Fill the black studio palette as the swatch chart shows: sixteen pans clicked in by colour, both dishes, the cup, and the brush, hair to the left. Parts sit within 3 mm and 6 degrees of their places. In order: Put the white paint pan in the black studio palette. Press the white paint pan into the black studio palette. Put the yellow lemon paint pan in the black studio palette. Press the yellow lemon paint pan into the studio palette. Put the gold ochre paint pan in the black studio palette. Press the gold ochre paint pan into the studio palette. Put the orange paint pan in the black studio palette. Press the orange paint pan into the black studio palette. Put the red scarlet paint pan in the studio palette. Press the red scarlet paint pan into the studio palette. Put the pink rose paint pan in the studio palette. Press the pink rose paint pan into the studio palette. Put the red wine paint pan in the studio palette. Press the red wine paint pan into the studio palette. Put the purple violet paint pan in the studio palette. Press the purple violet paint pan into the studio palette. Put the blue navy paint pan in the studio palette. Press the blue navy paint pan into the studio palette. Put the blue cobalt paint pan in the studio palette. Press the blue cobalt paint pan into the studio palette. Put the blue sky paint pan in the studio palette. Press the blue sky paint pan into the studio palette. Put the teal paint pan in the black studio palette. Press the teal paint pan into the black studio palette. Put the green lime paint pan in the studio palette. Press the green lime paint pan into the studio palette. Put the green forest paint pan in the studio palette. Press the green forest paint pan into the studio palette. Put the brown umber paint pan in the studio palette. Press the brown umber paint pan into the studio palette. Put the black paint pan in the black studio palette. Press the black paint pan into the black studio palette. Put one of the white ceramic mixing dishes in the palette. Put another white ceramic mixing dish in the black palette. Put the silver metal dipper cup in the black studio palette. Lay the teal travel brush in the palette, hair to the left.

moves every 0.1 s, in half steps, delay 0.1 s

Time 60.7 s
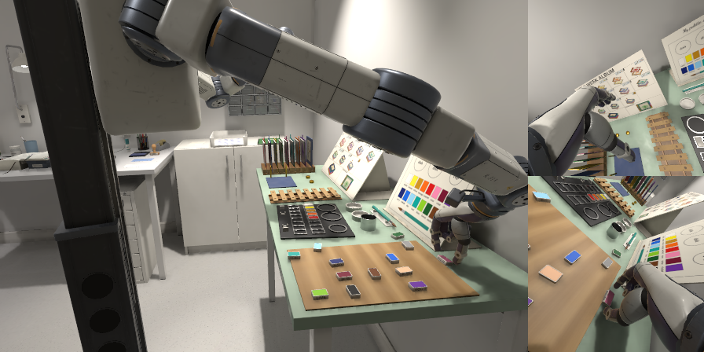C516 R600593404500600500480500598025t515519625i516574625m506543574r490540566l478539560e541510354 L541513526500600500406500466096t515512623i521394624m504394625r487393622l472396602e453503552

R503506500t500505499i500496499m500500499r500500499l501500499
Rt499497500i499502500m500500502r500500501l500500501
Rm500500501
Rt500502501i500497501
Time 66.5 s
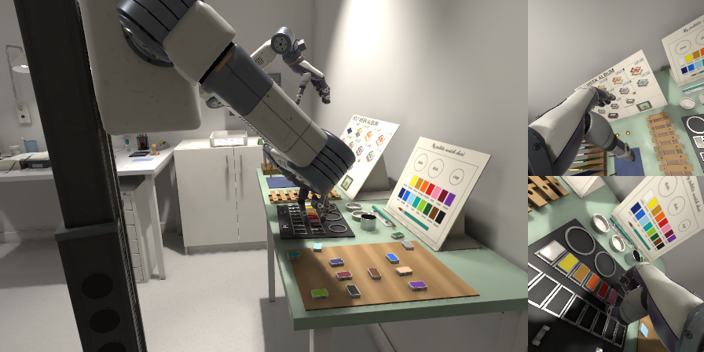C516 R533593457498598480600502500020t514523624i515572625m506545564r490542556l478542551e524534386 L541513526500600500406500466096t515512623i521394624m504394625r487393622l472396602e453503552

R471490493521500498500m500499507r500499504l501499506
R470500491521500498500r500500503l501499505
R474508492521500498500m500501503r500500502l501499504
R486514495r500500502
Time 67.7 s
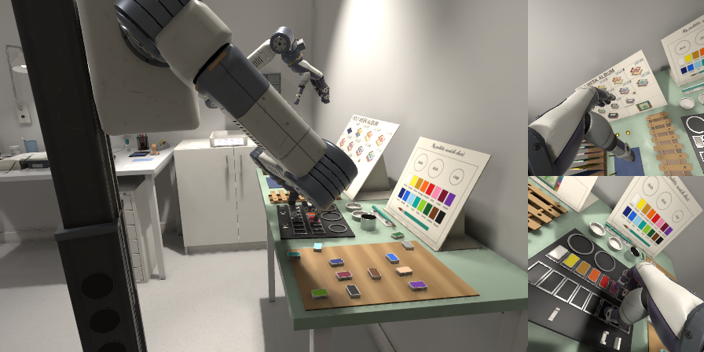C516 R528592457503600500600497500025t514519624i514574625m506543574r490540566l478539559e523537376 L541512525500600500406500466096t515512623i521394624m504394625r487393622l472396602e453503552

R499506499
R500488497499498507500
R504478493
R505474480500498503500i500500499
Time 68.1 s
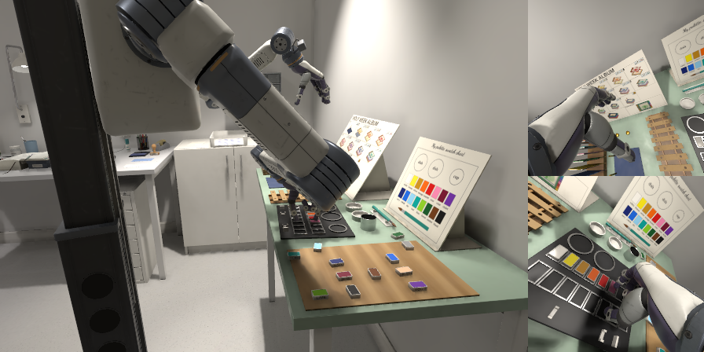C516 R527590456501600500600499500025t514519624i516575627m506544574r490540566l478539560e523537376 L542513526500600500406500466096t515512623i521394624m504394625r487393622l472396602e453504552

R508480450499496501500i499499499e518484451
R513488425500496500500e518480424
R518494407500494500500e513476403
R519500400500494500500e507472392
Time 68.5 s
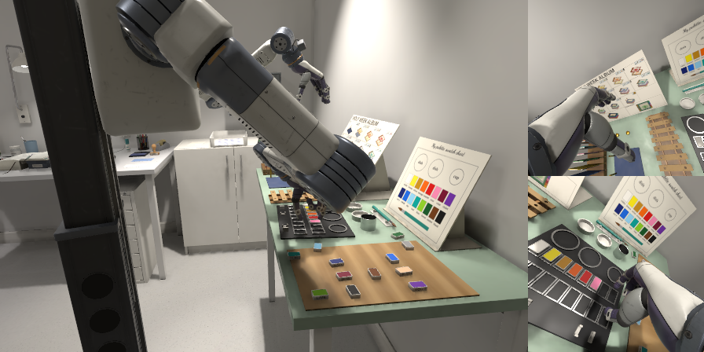C516 R529587445501600500600499503025t514519624i515575626m506544574r490540566l478539560e526534366 L541513526500600500406500466096t515512623i521394624m504394625r487393622l472396602e453503552

R517500396499494501500e501466390
R516500398499494501500e494460391
R517500399500494500500e489454391
R519502397500494500500e483448392
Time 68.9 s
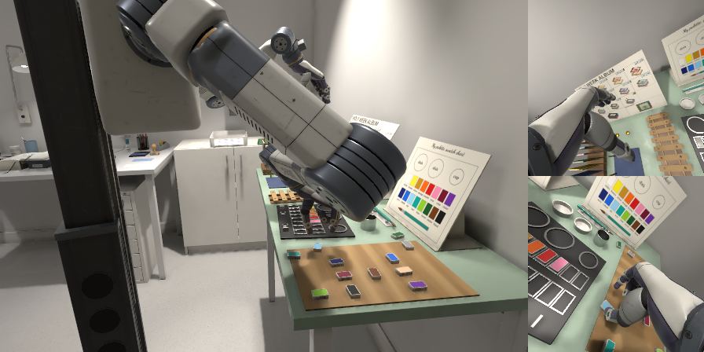C516 R533586423500600500600500507025t514519624i515575626m506544574r490540566l478539560e527527343 L541513526500600500406500466096t515512623i521394624m504394625r487393622l472396602e453503552

R519502397500494500500e476444396
R517502399500494500500e471438402
R518508405500494500500
R515514416500494500500
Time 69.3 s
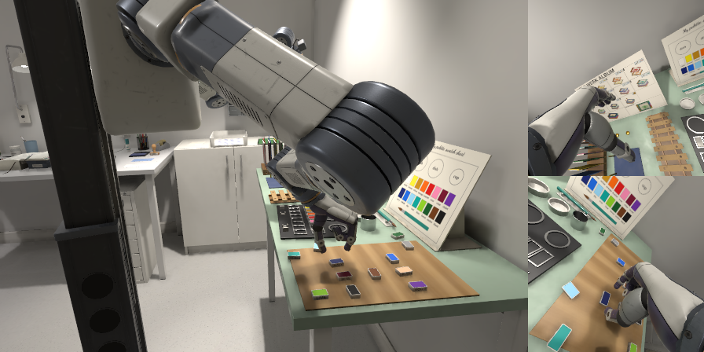C516 R537587401500600500599500512025t514519624i515575626m506544574r490540566l478539560e522515321 L542513526500600500406500466096t515512623i521394624m504394625r487393622l472396602e453503552

R511522442
R505526472500498500500
R501520493
hold
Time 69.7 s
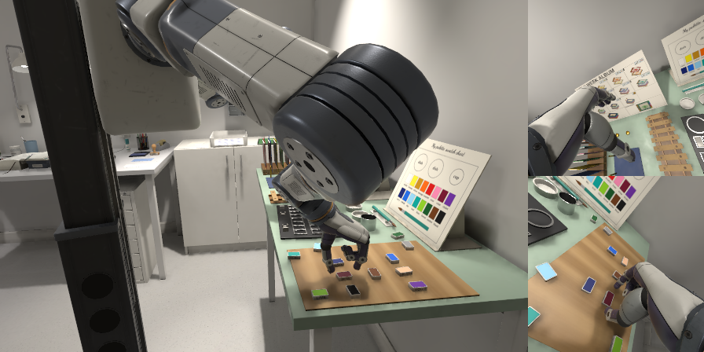C516 R539591391500600500599500515025t514519624i515575626m506544574r490540566l478539560e517508311 L541513526500600500406500466096t515512623i521394624m504394625r487393622l472396602e453503552

hold
hold
R501512499i500499500
R501524499t501505500i501494499m500500499r500500499l500500499
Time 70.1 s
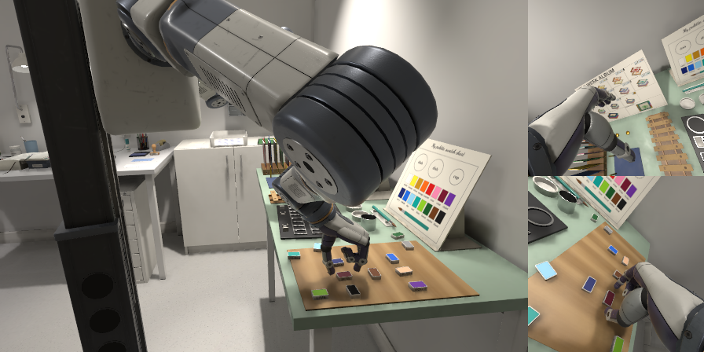C516 R539592391500600500599500515025t514519624i515575626m506544574r490540566l478539560e516509311 L541513526500600500406500466096t515512623i521394624m504394625r487393622l472396602e453503552

R500520500t501503500i500497500m499500500r500501500l501500500
Rt501504500i500496500m500500499
Rt500499500i499501500m500500501r500500501
R500500500t500499500
Rt500505500i500495500m500500501
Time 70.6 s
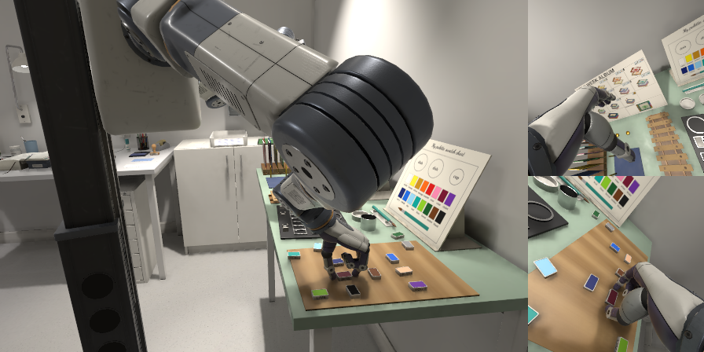C516 R539595391500600500599500515020t515522624i515571625m506543574r490540566l479539559e516510312 L541513526500600500406500466096t515512623i521394624m504394625r487393622l472396602e453503552

Rt500510500i500490500
Rt500503500i500497500m500500499r500500499
Rt500507498i501492498m500500497r500500497l500500498
R500498500499500501500t501508498l500500497
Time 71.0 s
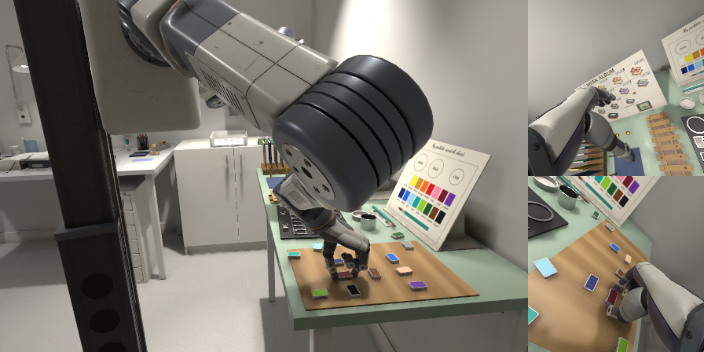C516 R539595391501600500599499515015t515526625i515568626m506543574r490540566l479539559e516510312 L541513526500600500406500466096t515512623i521394624m504394625r487393622l472396602e453503552

R500484503t501510498i501491498m500500497r500500497
R500468511500502500500m500500497r500500497l501500497
R497464541500504500500m500500497r500500497e522510526
R493470575500506500500m500500497r500500497l501501498e538532557
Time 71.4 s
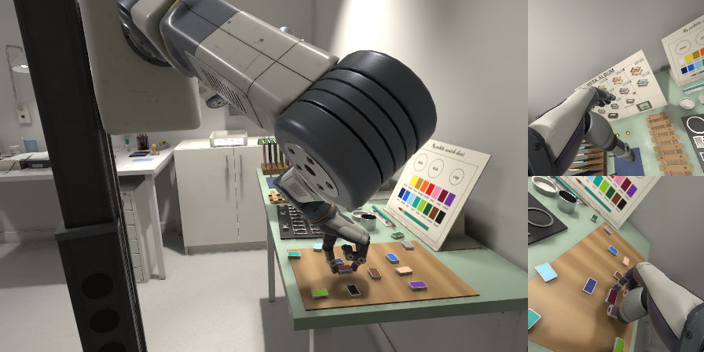C516 R539591392500600500599500513014t515527624i515567625m506544570r490540562l479539556e517509312 L541513526500600500406500466096t515512623i521394624m504394625r487393622l472396602e453503552

R492482599500506500500m500500497r500500497l500500498e541552585
R491494609500506500500e538560600
R492500612500508500500m500500497r500501497l500500498e531560611
R490500614500508500500e524554615
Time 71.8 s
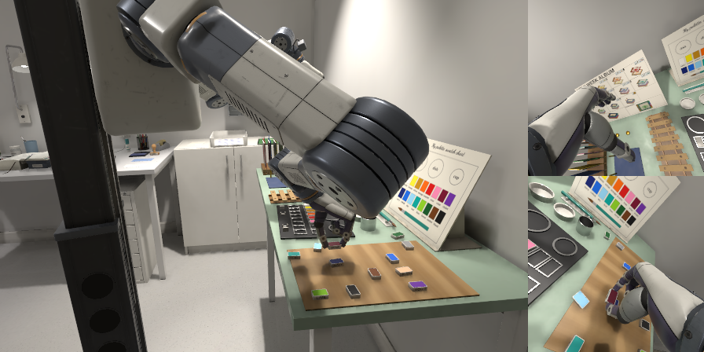C516 R537588413500600500600500509014t515527624i515567625m506544567r490540559l479539553e524519328 L542513526500600500406500466096t515512623i521394624m504394625r487393622l472396602e453503552

R490498611500506500500m500500497e516546615
R490500611500506500500m500501498r499501499l500501499e510540616
R493502608500508500500e503534612
R492508597500506500500e495526602
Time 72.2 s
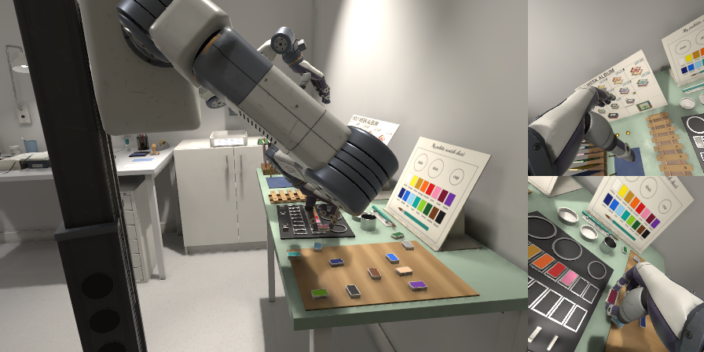C516 R535588437500600500600500504014t515527624i515567625m506544563r490541557l479540552e528529352 L541513526500600500406500466096t515512623i521394624m504394625r487393622l472396602e453503552

R494514568500504500500r500501499l500501499
R496520540
R498514514501502499500
R500506503
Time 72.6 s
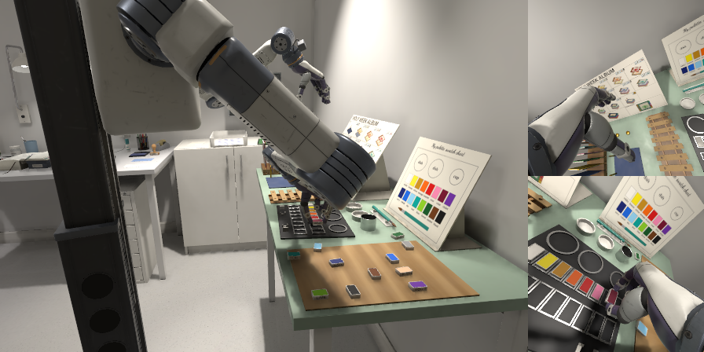C516 R534591450500600499600501501014t515527624i515567625m506545563r490542556l478541551e527533368 L541513526500600500406500466096t515512623i521394624m504394625r487393622l472396602e453503552

hold
hold
R499504499
R497508500500498500500
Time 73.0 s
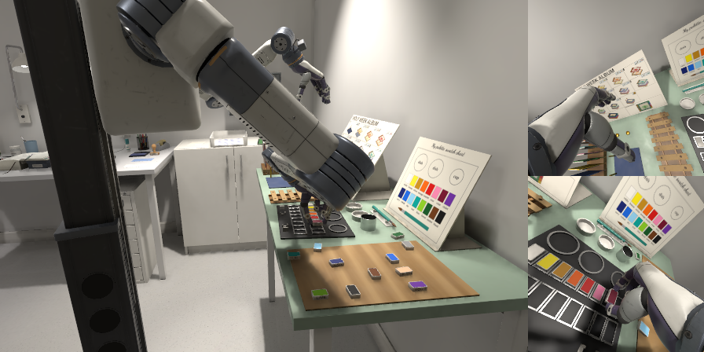C516 R534591450500600500600500500014t515527624i515567625m506545563r490542556l478542551e526534368 L541513526500600500406500466096t515512623i521394624m504394625r487393622l472396602e453503552

R499512499
R500514500
hold
hold
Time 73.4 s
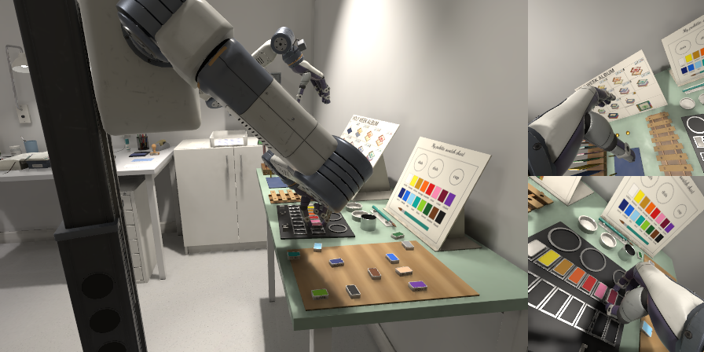C516 R534594450500600500600500501014t515527624i515567625m506545563r490542556l478542551e526534368 L541513526500600500406500466096t515512623i521394624m504394625r487393622l472396602e453503552

hold
Rt500504499i501496499
R500498500t500499500i500499500
R500496500t500498500i500502500
R500494500t500496500i500504500
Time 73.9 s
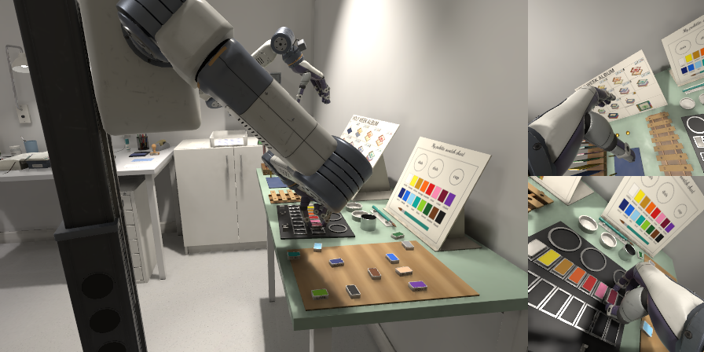C516 R534594450500600500600500501015t515526624i515568625m506545563r490542556l478542551e526534368 L541513526500600500406500466096t515512623i521394624m504394625r487393622l472396602e453503552

R500488500t500493500i500507500m500499503r500499502l500499501
R496484499t500494500m500500506r500497503l501497503
R483484501m500498507r500499506l501498505
R472490501t500499500m500500506
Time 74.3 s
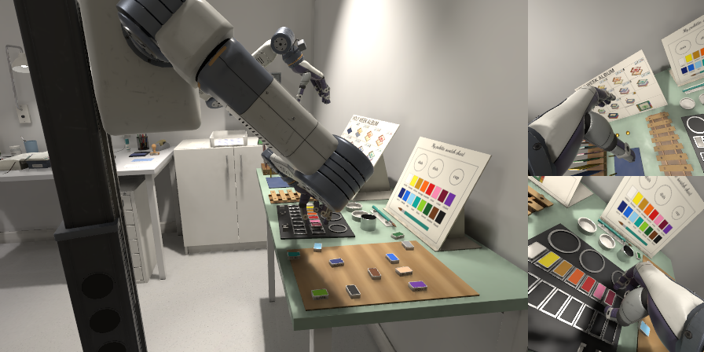C516 R534591450500600500600500501024t515520624i515574626m506544566r490541558l478540552e526534368 L541513526500600500406500466096t515512623i521394624m504394625r487393622l472396602e453503552

R467500500m500500505r500500504l500500502e496506507
R472508498r500500502l500501503
R484514499m500500502r500500502l500500504
R494518500m500500501r500500502l500500503
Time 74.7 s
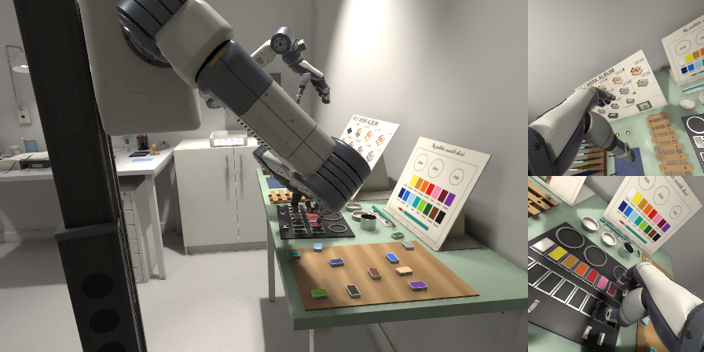C516 R528591449500600500600500501026t515519624i515575626m506544573r490540563l478539556e525535369 L541513526500600500406500466096t515512623i521394624m504394625r487393622l472396602e453504552

R500520500r500500502
R499524499r500500502
R499524499
Ri501500501
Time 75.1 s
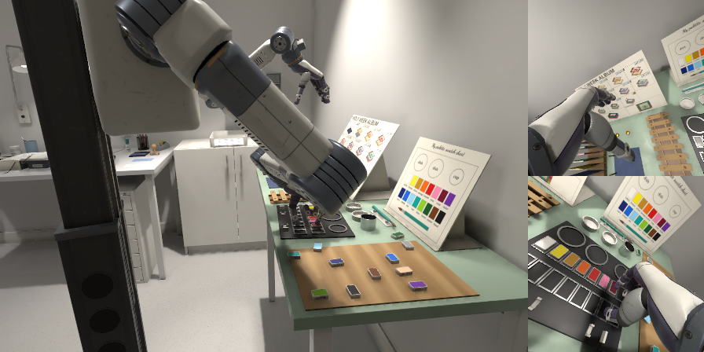C516 R527592450502600501600498501025t515519624i514574625m506543574r490540565l478539559e524536369 L541512525500600500406500466096t515512623i521394624m504394625r487393622l472396602e453503552

hold
Ri502501501
R499520499
R499504499
R499486499
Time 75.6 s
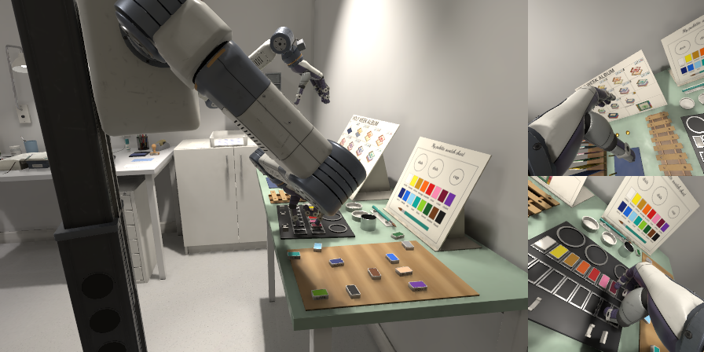C516 R527592449503600501600497501025t515519624i515575625m506543574r490540566l478539559e524536369 L541513525500600500406500466096t515512623i521394624m504394625r487393622l472396602e453504552

R507476493i501500501
R515472481
R529480454i499499500e521472451
R545488430499498501500
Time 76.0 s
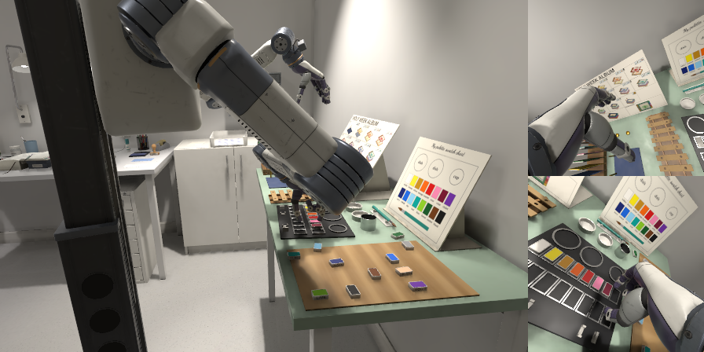C516 R529588447500600500600500501026t515519624i516575626m506544574r490540566l478539559e526535367 L541513526500600500406500466096t515512623i521394624m504394625r487393622l472396602e453504552

R558494414500496500500
R560500411
R562500407500496500500e505452401
R560500409e501448405
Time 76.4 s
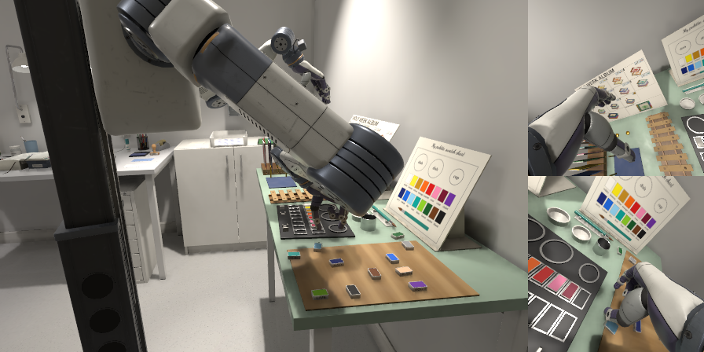C516 R541587429500600500600500503025t515519624i515574626m506544574r490540566l478539559e528528349 L542513526500600500406500466096t515512623i521394624m504394625r487393622l472396602e453503552

R560500409500498500500e494448410
R560500409500498500500e485450416
R562500407500496500500e481448420
R560500409e479448426
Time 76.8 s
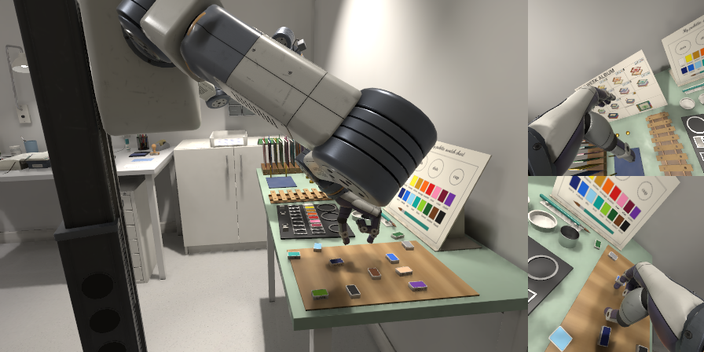C516 R554587409500600500600500506025t515519624i515574626m506544574r490540566l478539559e527517330 L541513526500600500406500466096t515512623i521394624m504394625r487393622l472396602e453503552

R560500409500498500500e476450434
R562500410500496500500e475452442
R558506414e477458451
R551514424500498500500
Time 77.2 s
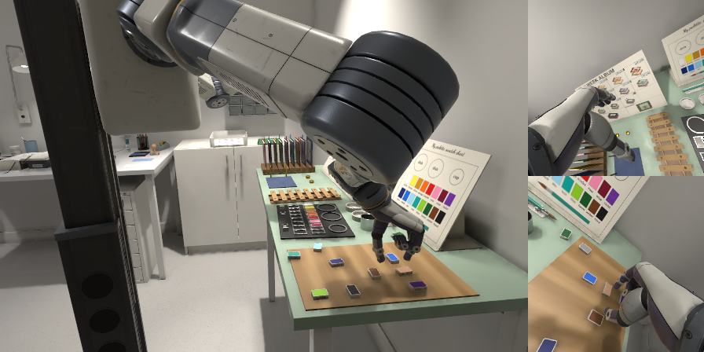C516 R567587390500600500600500508025t515519624i515574626m506544574r490540566l478539559e523506315 L541513526500600500406500466096t515512623i521394624m504394625r487393622l472396602e453503552

R533524449500498500500
R517528472
R505520491
hold
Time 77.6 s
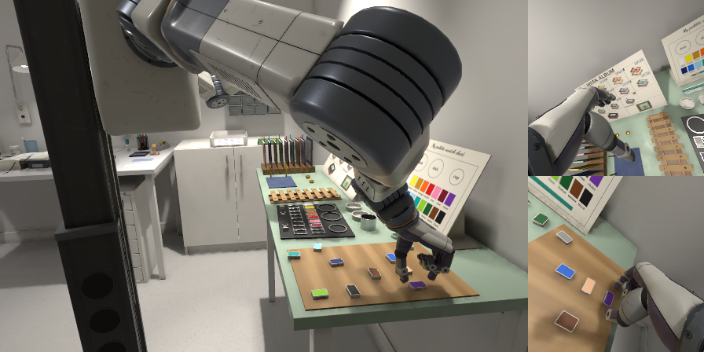C516 R573592381500600500600500509025t515519624i515574626m506544574r490540566l478539559e520503311 L541513526500600500406500466096t515512623i521394624m504394625r487393622l472396602e453503552

hold
hold
R499514499t500503500i500496499
R499524499t501507499i501491498m500500498r500500498l501500499
R500520500t500502500i500497500m500500501r499500500l501500500
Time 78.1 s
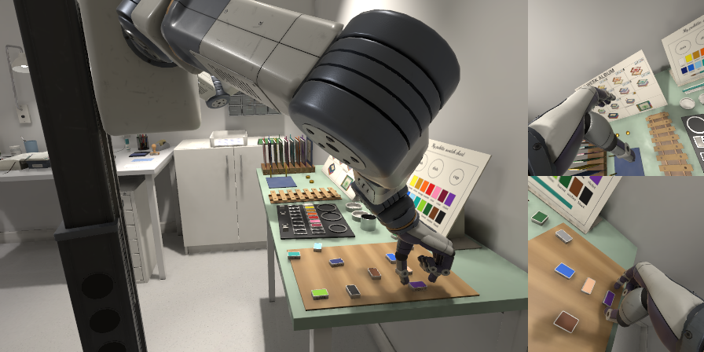C516 R573593381500600500600500509024t515519624i515574626m506544574r490540566l478539559e520504311 L541513526500600500406500466096t515512623i521394624m504394625r487393622l472396602e453503552

Rt500505499i500495499m500500499r500500499l501500499
Rt499499501i499503501m500500502r500500501l500500501
Ri500503500
hold
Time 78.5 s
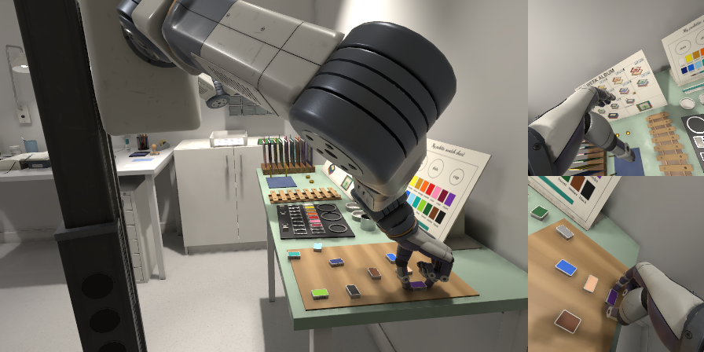C516 R573595381500600500600500509018t515523624i515569625m507543574r490540565l479539559e520505312 L541513526500600500406500466096t515512623i521394624m504394625r487393622l472396602e453503552

Rt500506500i500496500
Ri500490500
Rt500507499
Rt500502500i500499500
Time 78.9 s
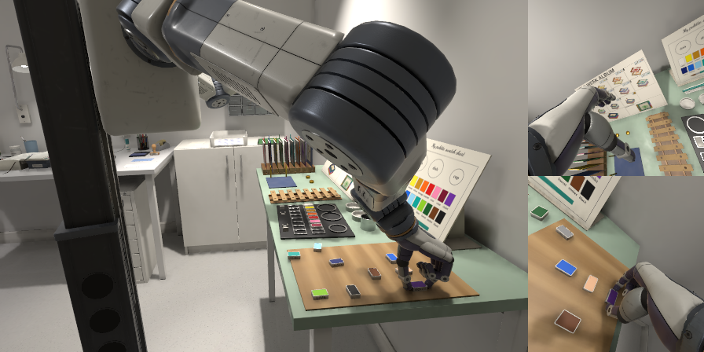C516 R573595381500600500600500509015t515526625i515567626m507543575r490540566l479539560e520505312 L541513526500600500406500466096t515512623i521394624m504394625r487393622l472396602e453503552

Rt501507498i501497498m500500498r500500499l500500499
Rt501511497i501493497m500500497r500500497l501500497
R500498500
R497484503i501491498m500500497r500500497
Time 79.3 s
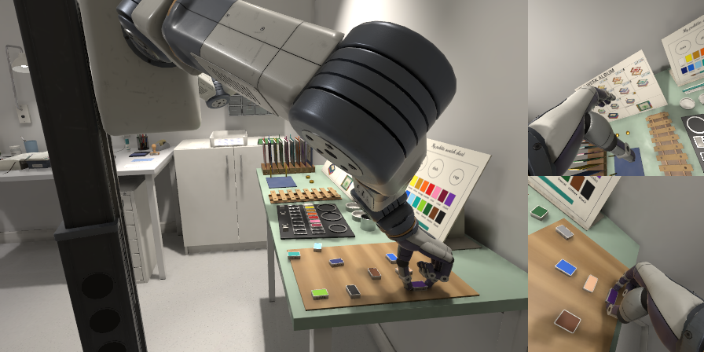C516 R573595381500600500600500509013t515528624i515568625m507544572r490540564l479539558e520505312 L541513526500600500406500466096t515512623i521394624m504394625r487393622l472396602e453503552

R493468510501502499500t500508498m500500497r500500497l501500498
R476464538m500500497l500500498
R459470568500504500500m500500497r500500497l500500498
R447482590m500500497r500500497l500500498e527530544
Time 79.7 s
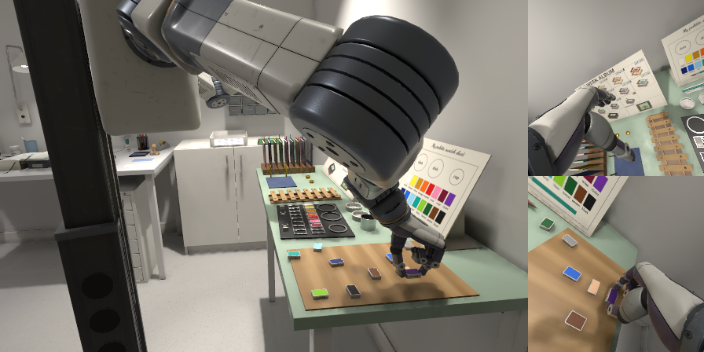C516 R569589386500600501600499508013t515528624i515568625m507544569r490540561l479539555e520504312 L541513526500600500406500466096t515512623i521394624m504394625r487393622l472396602e453503552

R441494596499504501500e531540558
R439500599m500500497r500501497l500501498e528548567
R439500599500504500500e524554574
R439500599e520554581
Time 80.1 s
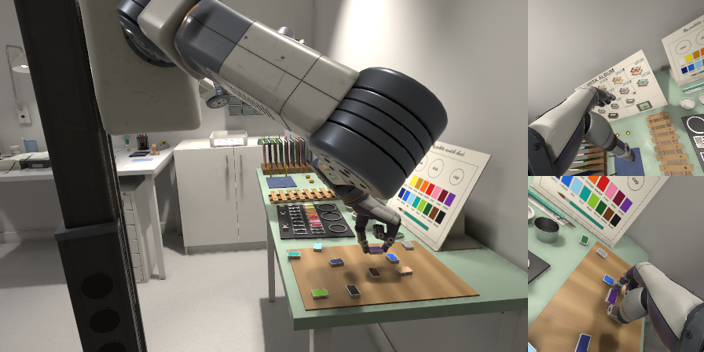C516 R557588406500600500600500506013t515528624i515568625m507544566r490540558l479540553e525512323 L542513526500600500406500466096t515512623i521394624m504394625r487393622l472396602e453503552

R437500597500504500500m500501498r500501499l500501499e516554589
R440500597e511552594
R440502597500504500500e505550597
R443504591r499501499l500501499e498544599
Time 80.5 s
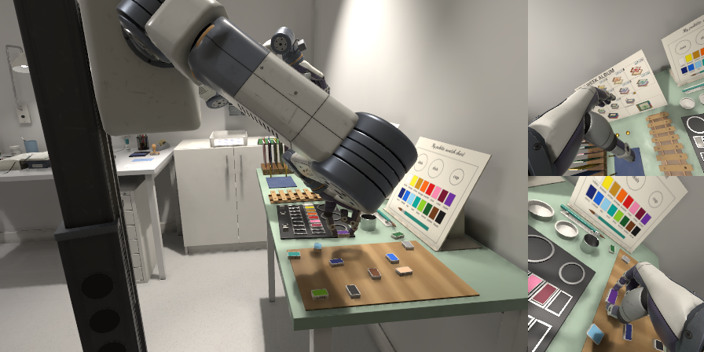C516 R544588427500600500600500503014t515528624i515568625m507545563r490541557l478541552e529524341 L541513526500600500406500466096t515512623i521394624m504394625r487393622l472396602e453503552

R447508584500502500500e492538591
R463516561500502500500
R477520536
R492514514
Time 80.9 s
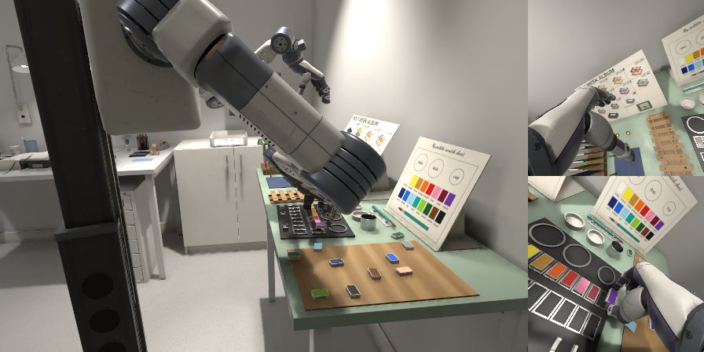C516 R535590442500600500600500501014t515527624i515568625m507545563r490542556l478542551e527532359 L541513526500600500406500466096t515512623i521394624m504394625r487393622l472396602e453503552

R497506503
hold
hold
R499504501500502500500
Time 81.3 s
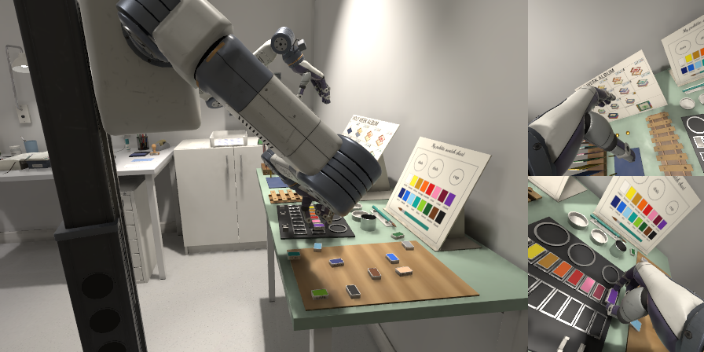C516 R534591443500600500600500501014t515527624i515568625m507545563r490542556l478542551e527533361 L542513526500600500406500466096t515512623i521394624m504394625r487393622l472396602e453503552

R497508500
R497512500500502500500
R500514500
R500510500
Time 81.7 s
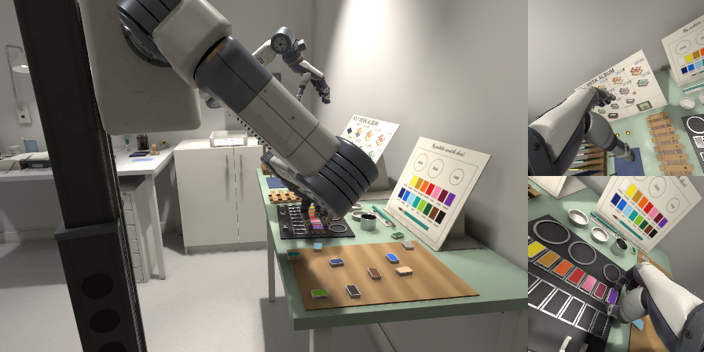C516 R534593443500600500600500500014t515527624i515568625m507545563r490542556l478542551e526534362 L541513526500600500406500466096t515512623i521394624m504394625r487393622l472396602e453503552

hold
hold
R500500500t501504499i501496499
R500498500t500499500i500499500
Rt500498500i500502500
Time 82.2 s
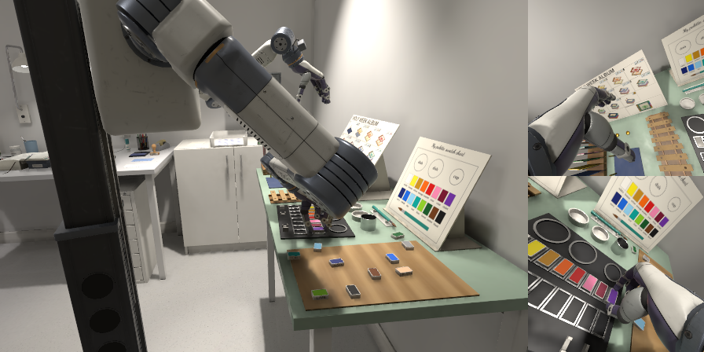C516 R534594443501600500600499500014t515527624i515568625m507545563r490542556l478542551e525534362 L541513526500600500406500466096t515512623i521394624m504394625r487393622l472396602e453503552

R500494500t500496500i500504500
R500488500t500493500i500506500m500499503r500499502l500499501
R497482500i500506500m500500506r500499506l501498505
R486484501i500502500m500498507r500499505l500499503
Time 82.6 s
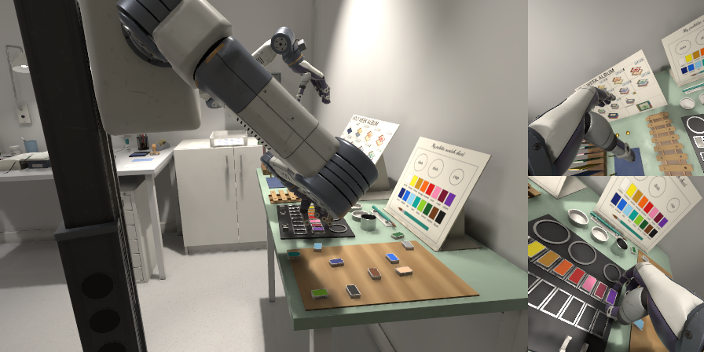C516 R534593443501600500600499500020t515523624i515572625m507544564r490542556l478542551e526534362 L541513526500600500406500466096t515512623i521394624m504394625r487393622l472396602e453503552

R473490500m499500506l501498506e499502507
R467500500m499500505r500500502
R475506501r500500502
R486514501m500500502r500500502
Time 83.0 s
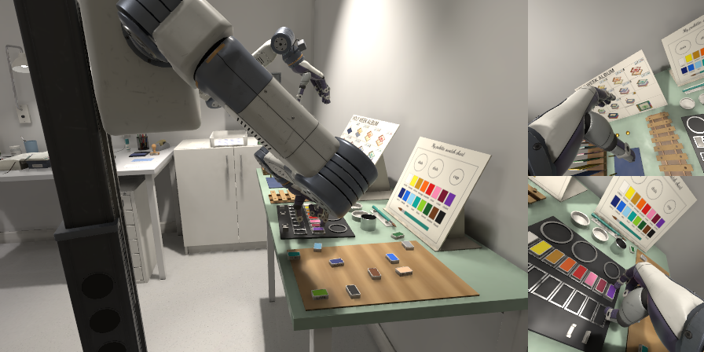C516 R529590443501600500600499500025t515519624i515575625m506543572r490541562l478539557e525534363 L541513526500600500406500466096t515512623i521394624m504394625r487393622l472396602e453503552

R494518500m500500501r500500502l500500502
R499520499r500500502
R499524499i500501501m500500501r500500502
R497524497r500500502
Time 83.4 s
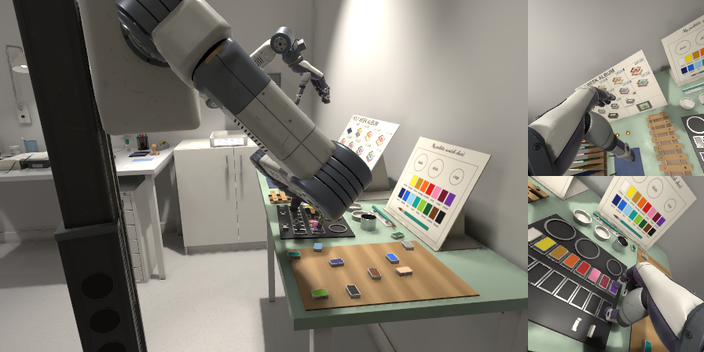C516 R528592443502600501600498499025t515519624i515574625m506543574r490541564l478539560e524536363 L541513526500600500406500466096t515512623i521394624m504394625r487393622l472396602e453503552

hold
R497522497
hold
R497520497
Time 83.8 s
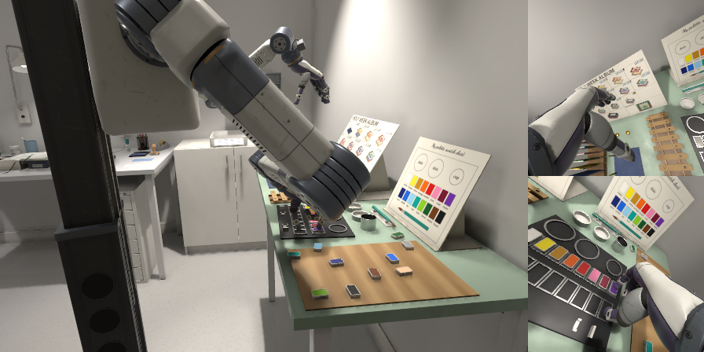C516 R528592443503600501600497499024t515519624i515574625m506543574r490541566l478539560e524536363 L541513526500600500406500466096t515512623i521394624m504394625r487393622l472396602e453503552

R497504497i500502501
R498488496
R503478491i500501501e512486492
R505472483500496503500i500499500
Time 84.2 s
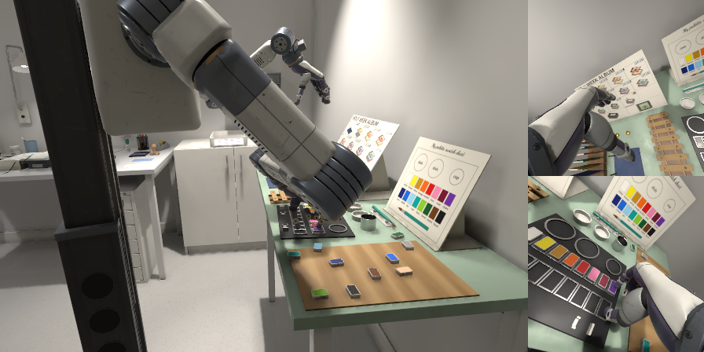C516 R527591443501600500600499500026t515519624i515576626m506543574r490541566l478539560e524536363 L542513526500600500406500466096t515512623i521394624m504394625r487393622l472396602e453504552

R511478459500494503500
R517486434499490501500
R524494416500488500500
R525500408500488500500e503454397
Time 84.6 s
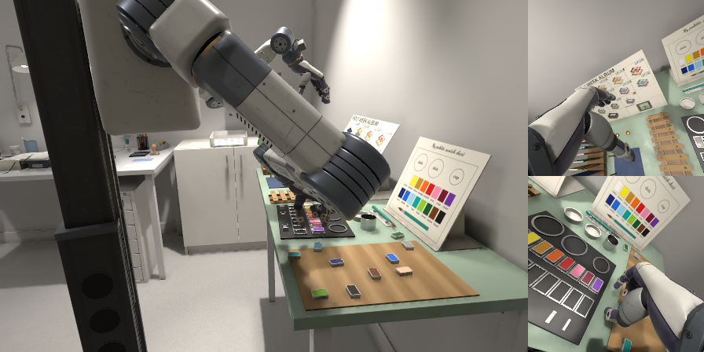C516 R530587433500600500600500505025t515519624i515575626m506543574r490541566l478539560e527531353 L541513526500600500406500466096t515512623i521394624m504394625r487393622l472396602e453503552

R526502404500488500500e497444394
R526502407499486501500e489442397
R524508413499488501500e480448407
R518516424500490500500e477456424
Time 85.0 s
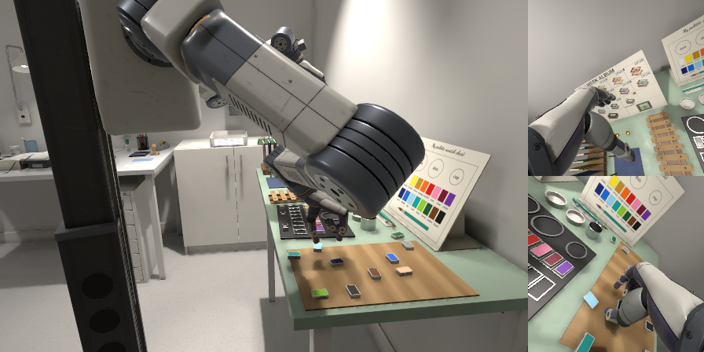C516 R535587413500600500599500515025t515519624i515575626m506543574r490541566l478539560e526521332 L541513526500600500406500466096t515512623i521394624m504394625r487393622l472396602e453503552

R512522451500492500500
R508526477500494500500
R503518494
hold
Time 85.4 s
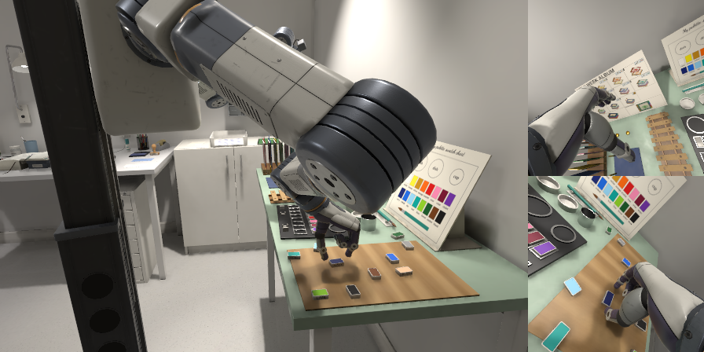C516 R538592404500600500598500520025t515519624i515575626m506543574r490541566l478539560e522515321 L541513526500600500406500466096t515512623i521394624m504394625r487393622l472396602e453503552

hold
hold
R500514500i500498499
R500526500t501505500i501494499m500500499r500500499l501500499
R499522499t501503500i500497500m500501500r500499500l501500500
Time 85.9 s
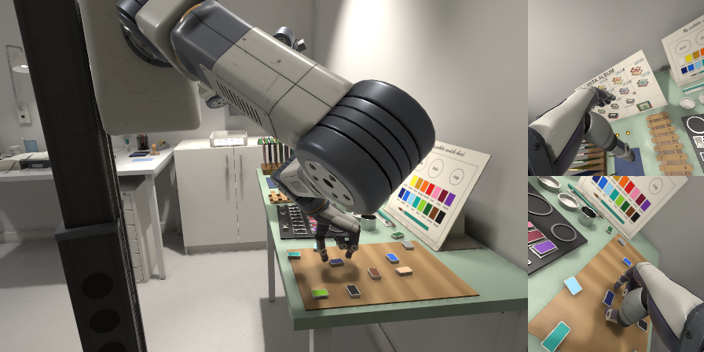C516 R538593404500600500598500520025t515519624i515575625m506543574r490541566l478539560e522515321 L541513526500600500406500466096t515512623i521394624m504394625r487393622l472396602e453503552

Rt501504500i500497500m500500499r500500499l501500499
Rt500508499i500493499m500500497r500500497l500500498
Rt500508499i500492499l501500497
R500502500501502501500m500500497r500500497
